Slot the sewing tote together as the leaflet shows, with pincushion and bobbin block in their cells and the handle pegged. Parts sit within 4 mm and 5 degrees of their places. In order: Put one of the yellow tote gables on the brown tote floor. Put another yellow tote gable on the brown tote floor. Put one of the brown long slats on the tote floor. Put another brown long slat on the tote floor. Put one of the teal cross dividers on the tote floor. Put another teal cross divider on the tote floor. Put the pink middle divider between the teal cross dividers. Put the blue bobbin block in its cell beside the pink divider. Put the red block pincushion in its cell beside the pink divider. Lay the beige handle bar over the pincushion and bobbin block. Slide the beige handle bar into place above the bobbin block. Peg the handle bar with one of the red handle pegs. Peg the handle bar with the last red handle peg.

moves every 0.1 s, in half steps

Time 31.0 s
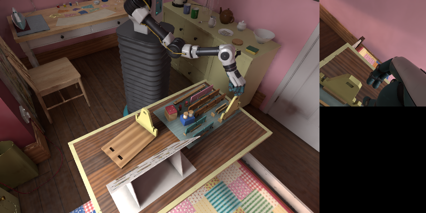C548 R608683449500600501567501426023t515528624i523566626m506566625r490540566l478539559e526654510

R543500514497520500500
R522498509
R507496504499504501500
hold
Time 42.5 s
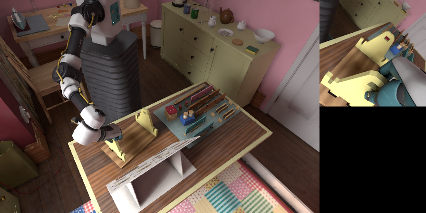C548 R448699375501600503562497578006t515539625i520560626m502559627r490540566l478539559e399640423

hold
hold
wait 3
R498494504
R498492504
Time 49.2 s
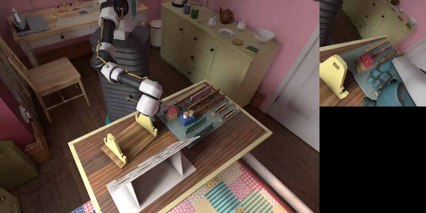C548 R498684401500600504545497589026t515527624i524567626m506567626r490540566l478539559e436632433

hold
hold
hold
hold
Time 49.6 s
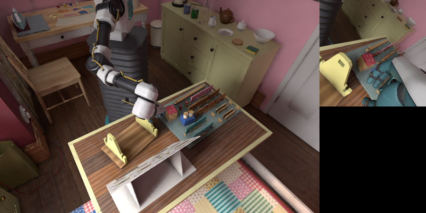C548 R496684399501600504545496589026t515527624i524567626m506567626r490540566l478539559e435632433

hold
hold
hold
hold
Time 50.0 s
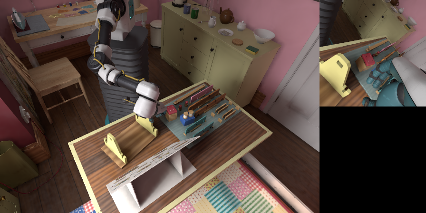C548 R496684399501600504545496589026t515527624i524567626m506567626r490540566l478539559e436632433

hold
R516502517500512500500
R536508532499524501500
R551514545499532501500
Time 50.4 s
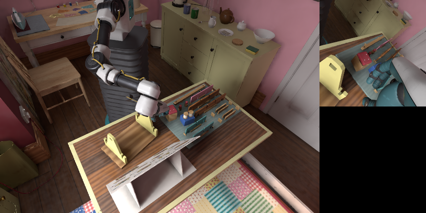C548 R501686403500600504554497584026t515527624i524567626m506567626r490540566l478539559e433632433

R559516548500538500500
R564518550500542500500
R564518550500542500500
R564518550499542499500
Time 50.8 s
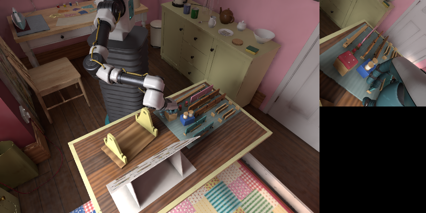C548 R513690412501600504575497566026t515527624i524567626m506567626r490540566l478539559e430634434

R565520551499542499500
R565520551499542499500
R565520551500542500500
R565518551499542501500
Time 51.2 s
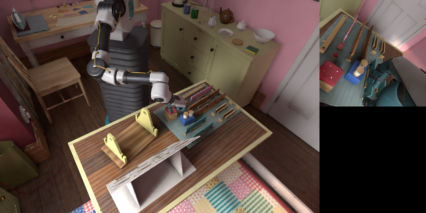C548 R526695421501600503591498542026t515527624i524567626m506567626r490540566l478539559e431643438

R566518550497542500500
R566518550497542500500
R566518550497542500500
R565518551499542501500
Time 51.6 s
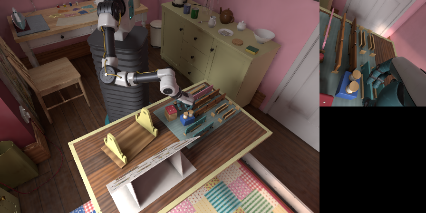C548 R539699431501600502599498515026t515527624i524567626m506567626r490540566l478539559e439660450

R565520551499542501500
R564520550499542501500
R564520550497542500500
R564520550497542500500
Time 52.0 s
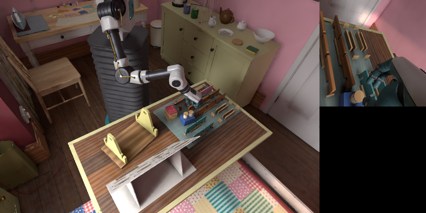C548 R551702439502600502599499489026t515527624i524567626m506567626r490540566l478539559e454673468

R565520551499542501500
R565520551499542501500
R565520551499542501500
R564520550497542503500
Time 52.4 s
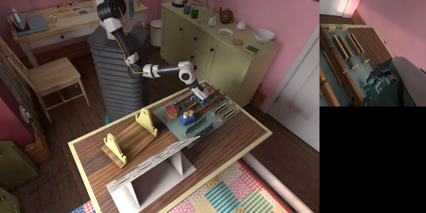C548 R565707450501600501591499458026t515527624i524567626m506567626r490540566l478539559e469677488

R564520550497542503500
R562520551497542500500
R561520550497540500500
R558518547499536501500
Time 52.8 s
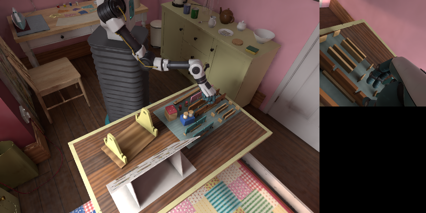C548 R577711458501600500577500437026t515527624i524567626m506567626r490540566l478539559e483672502

R554514543499532501500
R541512535499528501500
R530508526497522500500
R515502516499512499500
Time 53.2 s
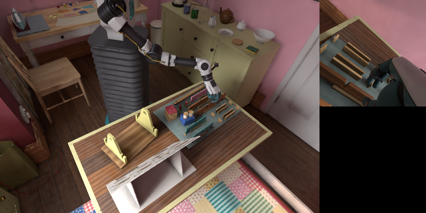C548 R586714465500600500564500423026t515527624i524567626m506567626r490540566l478539559e493664507

hold
hold
hold
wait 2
R500498500
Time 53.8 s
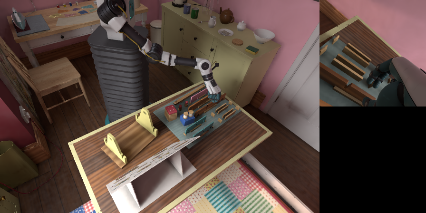C548 R587715466500600499562499422026t515527624i524567626m506567626r490540566l478539559e494663508

hold
hold
hold
R500514500
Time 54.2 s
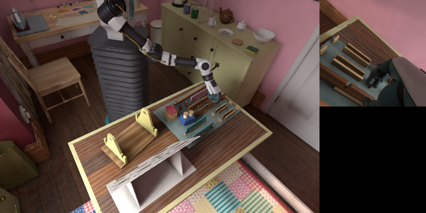C548 R587715465500600499562499422026t515527624i524567626m506567626r490540566l478539559e494663507

R501530499
R501540499
R501538501
R499532501
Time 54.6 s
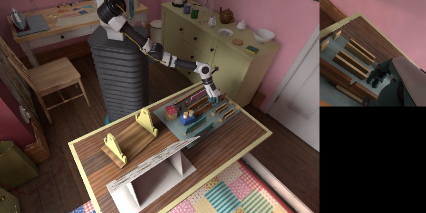C548 R587722465500600499562500422026t515527624i524567626m506567626r490540566l478539559e495661506

R499522501
R499510501
hold
hold
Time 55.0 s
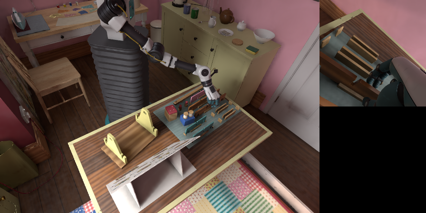C548 R587726465500600499562499422026t515527624i524567626m506567626r490540566l478539559e496660506

hold
Rt501512500i497492500m498490500
hold
Ri498492500m499491500
Rt500504500i500493499
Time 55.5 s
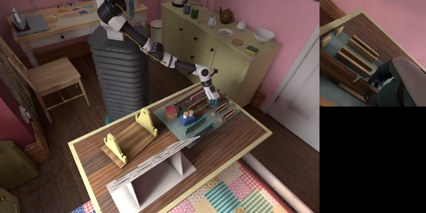C548 R587726465500600499562499422007t516537625i521559626m504558626r490540566l478539559e496660506

Rt500504500m500497499
Rt499506499i500496499m500496498
Rt499509498i499494499m500495497
Rt499511497i499492499m500495497
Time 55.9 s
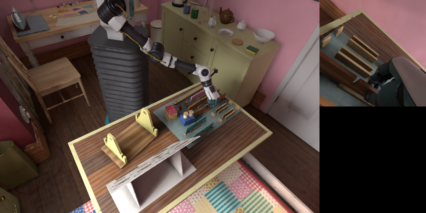C548 R587726465500600499562499422005t516537625i521556626m504556626r490540566l478539559e496660506

Rt499512496i499491498m500495497
R497496503500502500500t499514494i499490496m500495497
hold
hold
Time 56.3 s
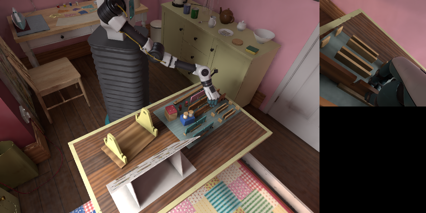C548 R587726465500600500562500421004t515537625i521555626m503555625r490540566l478539559e496660506

hold
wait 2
R499494501
hold
hold
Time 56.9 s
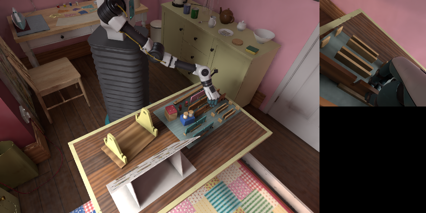C548 R587726465500600500561500421004t515537625i521555626m503555624r490540566l478539559e496660506

R499464501
R499430501
R498398504
R498386504
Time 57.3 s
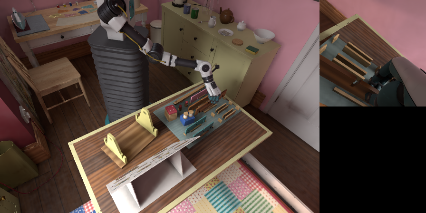C548 R587715465500600500561499421004t514537624i521555626m503556625r490540566l478539559e494662507

R498380504
R500378503
R499380501
R499382501
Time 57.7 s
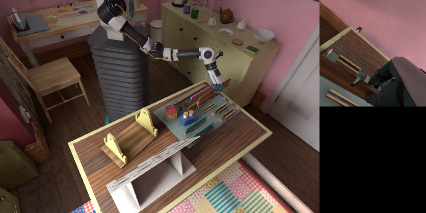C548 R587692465501600499562499421004t514537624i521555626m503556625r490540566l478539559e496660508

R499396501
R499416501
R499448501
hold
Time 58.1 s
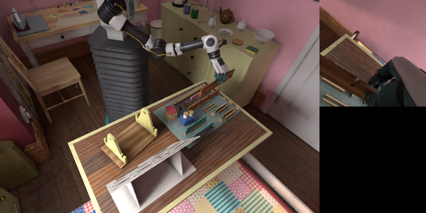C548 R587676465501600500562499421004t514537624i521555626m503556625r490540566l478539559e500655508

hold
hold
hold
B499500499
B493499491
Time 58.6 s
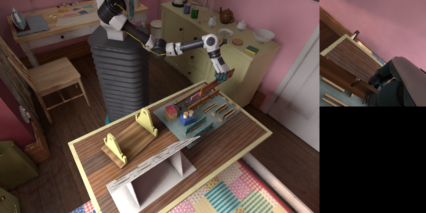C548 R587676465500600500561500421004t514537624i521555626m503556625r490540566l478539559e500655508

B481497476
B468495458
B458494445
B450494435
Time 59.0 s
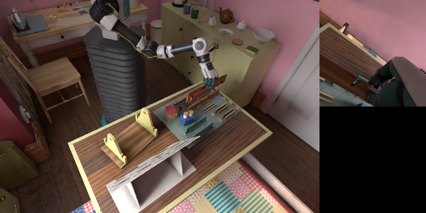C548 R565676450500600499552500415004t514537624i521555626m503556625r490540566l478539559e482656502

B447494432
B448494433
B454494440
B464495453
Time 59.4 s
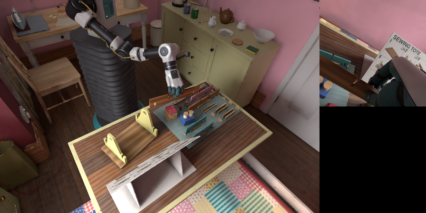C548 R524675433500600500537499407004t514537624i521555626m503556625r490540566l478539559e450655498

B477497469
B490499486
hold
hold
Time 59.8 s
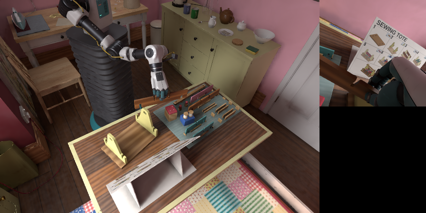C548 R507675427500600500530499405004t514537624i521555626m503556625r490540566l478539559e441655498

hold
hold
hold
hold
